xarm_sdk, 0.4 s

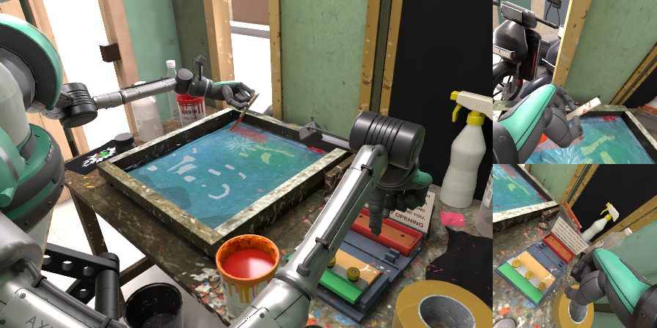R 599 -164 196, -1 1 -100, 78 62 0, 18, tips 15 23 124, 15 70 126, 6 43 74, -10 40 66, -22 39 59. L 596 510 141, 50 -67 -54, -83 -55 -9, 4, tips 18 -33 107, 18 -60 108, 7 -45 62, -10 -43 56, -22 -42 51. Base. Camera 277 -567 597, 22 83 -51, 95 -30 -7
right.set_servo_cartesian([599.0, -164.1, 196.2, 180.0, -0.6, 128.4])
right.set_gripper_position(162)
right.move_thumb(15.2, 23.3, 124.3)
right.move_index(15.3, 70.1, 125.7)
right.move_middle(6.1, 43.1, 73.6)
right.move_ring(-9.8, 40.3, 65.9)
right.move_little(-21.5, 38.9, 59.4)
left.set_servo_cartesian([596.0, 509.7, 141.3, -170.9, -56.6, -64.2])
left.set_gripper_position(37)
left.move_thumb(17.7, -33.2, 106.9)
left.move_index(18.2, -59.6, 108.4)
left.move_middle(6.7, -45.2, 62.3)
left.move_ring(-10.1, -43.3, 55.8)
left.move_little(-21.7, -41.7, 51.0)
base.move(0.0, 0.0, 0.0)

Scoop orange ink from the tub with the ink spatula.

right.set_servo_cartesian([599.1, -164.4, 196.1, 180.0, -0.6, 128.4])
right.move_thumb(15.0, 23.4, 124.3)
right.move_index(15.2, 69.8, 125.7)
right.move_middle(5.8, 43.4, 74.0)
right.move_ring(-9.9, 40.2, 65.8)
right.move_little(-21.0, 38.9, 59.1)
left.set_servo_cartesian([623.3, 459.0, 141.3, -170.7, -57.9, -64.4])
left.set_gripper_position(0)
left.move_thumb(18.8, -45.4, 100.7)
left.move_index(20.0, -47.6, 101.2)
left.move_middle(6.7, -44.4, 63.0)
left.move_ring(-10.2, -43.5, 55.5)
left.move_little(-21.9, -41.6, 51.4)
base.move(-0.1, 0.1, 0.0)
